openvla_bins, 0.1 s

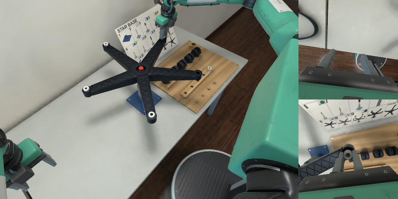R 77 -345 963, -8 54 84, 71 -56 43, 22. L -303 202 488, 4 57 82, 69 -61 39, 72. Base. Camera 843, -3 -57 -82

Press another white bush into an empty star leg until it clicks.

129 130 132 126 127 129 0 128 128 128 128 128 128 166 128 128 128
